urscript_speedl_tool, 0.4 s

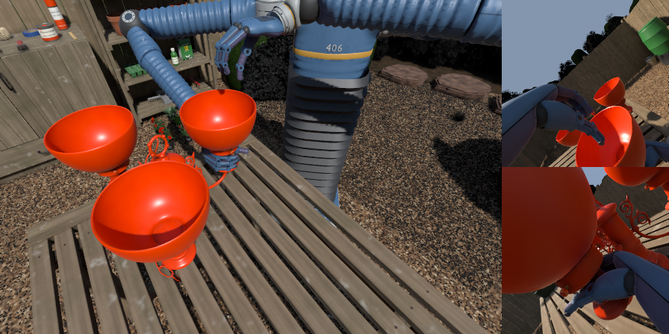R -56 494 544, 83 1 -56, -56 0 -83, 25, tips 14 6 145, 22 50 141, 6 43 138, -10 54 137. L -54 267 612, -49 84 -24, 71 54 44, 44, tips 15 -12 144, 23 -71 142, 6 -72 142, -10 -72 137. Camera 651, -2 70 71, 100 3 0

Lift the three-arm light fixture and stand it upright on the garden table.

speedl(in_tool([0.000, 0.000, 0.001, 0.00, 0.00, 0.00]), a=5) # right
rq_move(234) # right
set_thumb([0.000, 0.000, 0.000]) # right
set_index([0.000, 0.000, 0.000]) # right
set_middle([0.000, 0.000, 0.000]) # right
set_ring([0.000, 0.000, 0.000]) # right
speedl(in_tool([-0.035, -0.106, 0.047, -0.16, 0.25, 0.62]), a=5) # left
rq_move(158) # left
set_thumb([0.000, 0.000, 0.000]) # left
set_index([0.000, 0.000, 0.000]) # left
set_middle([0.000, 0.000, 0.000]) # left
set_ring([0.000, 0.000, 0.000]) # left
